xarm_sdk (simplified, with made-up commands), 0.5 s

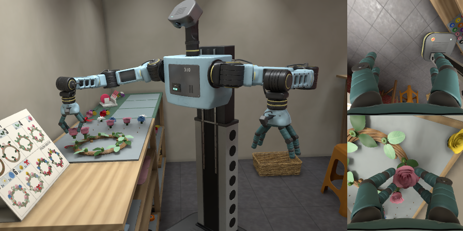R 495 -383 127, -5 -9 -99, 85 -53 1, 37, tips 19 -26 131, 19 27 131, -19 25 131, -19 -26 130. L 202 500 159, 0 0 -100, 0 -100 0, 112, tips 19 66 131, 19 -66 131, -19 -66 131, -19 66 131. Base. Camera 1039 938 513, -65 -72 -25, -73 68 -5
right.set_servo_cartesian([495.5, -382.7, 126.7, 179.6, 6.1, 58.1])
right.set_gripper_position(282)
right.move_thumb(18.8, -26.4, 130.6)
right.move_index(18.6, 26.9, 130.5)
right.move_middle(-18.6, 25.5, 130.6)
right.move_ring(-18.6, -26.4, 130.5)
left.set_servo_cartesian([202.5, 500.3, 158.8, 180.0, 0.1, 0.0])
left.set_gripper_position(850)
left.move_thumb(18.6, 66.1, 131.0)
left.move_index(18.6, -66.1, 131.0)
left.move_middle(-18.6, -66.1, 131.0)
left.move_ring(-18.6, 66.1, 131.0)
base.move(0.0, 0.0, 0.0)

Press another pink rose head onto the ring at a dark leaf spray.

right.set_servo_cartesian([497.2, -373.2, 107.7, 179.9, 5.7, 58.6])
right.set_gripper_position(159)
right.move_thumb(18.9, -22.7, 129.5)
right.move_index(18.6, 19.7, 129.5)
right.move_middle(-18.6, 22.0, 129.6)
right.move_ring(-18.6, -20.6, 129.6)
base.move(-0.1, -0.1, 0.0)
